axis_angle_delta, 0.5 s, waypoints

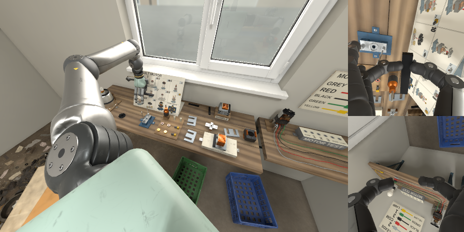R 515 -446 153, 58 -28 -76, -25 83 -50, 38, tips 0 -29 129, 23 102 129, 0 27 131, -23 101 131. L 445 710 189, 7 9 -99, 85 52 11, 10, tips 0 16 128, 23 -81 144, 0 -12 130, -23 -82 143. Base. Head 45 46. Camera 110 60 681, 49 50 -72, 71 -70 0

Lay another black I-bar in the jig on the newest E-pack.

right position: 0.0 -0.1 -0.1; rotation: 1.00 0.06 0.02 0.1; gripper: 3.8; thumb: 0.0 0.0 0.0; index: 0.0 0.0 0.0; middle: 0.0 0.0 0.0; ring: 0.0 0.2 -0.2
left position: 8.0 -10.4 -0.4; rotation: 0.41 -0.91 -0.06 5.6; gripper: 0.0; thumb: 0.0 -1.4 -0.8; index: 0.0 0.3 0.1; middle: 0.0 2.2 -1.6; ring: 0.0 0.5 0.2
base: 0.0 0.0 0.0
head: -0.1 0.0
